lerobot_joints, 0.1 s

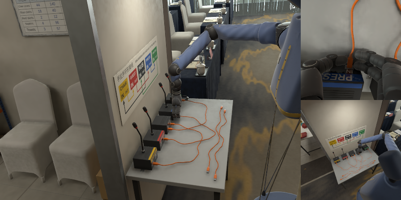R joints 86 43 -112 95 -64 -5 55, 764 -295 29, 1 4 -100, 8 100 4, 15, tips 0 -19 159, 15 18 160, -15 18 160. Torso joints 827. Base. Camera 531 1491 1085, 21 -87 -45, -98 -18 -10
{"j1.pos": 86.1, "j2.pos": 43.4, "j3.pos": -112.0, "j4.pos": 95.1, "j5.pos": -63.6, "j6.pos": -4.6, "j7.pos": 55.3, "grip.pos": 10, "thumb_x.pos": 0.0, "thumb_y.pos": -19.1, "thumb_z.pos": 158.7, "index_x.pos": 15.2, "index_y.pos": 17.9, "index_z.pos": 160.2, "middle_x.pos": -15.2, "middle_y.pos": 18.2, "middle_z.pos": 160.5, "t1.pos": 827.5, "forward.pos": 0.0, "left.pos": 0.0, "turn_left.pos": 0.0}

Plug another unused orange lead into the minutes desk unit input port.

{"j1.pos": 86.3, "j2.pos": 43.6, "j3.pos": -111.9, "j4.pos": 95.4, "j5.pos": -63.8, "j6.pos": -4.7, "j7.pos": 55.5, "grip.pos": 12, "thumb_x.pos": 0.0, "thumb_y.pos": -22.9, "thumb_z.pos": 158.7, "index_x.pos": 15.2, "index_y.pos": 21.3, "index_z.pos": 160.1, "middle_x.pos": -15.2, "middle_y.pos": 21.4, "middle_z.pos": 160.3, "t1.pos": 827.6, "forward.pos": 0.0, "left.pos": 0.0, "turn_left.pos": 0.0}
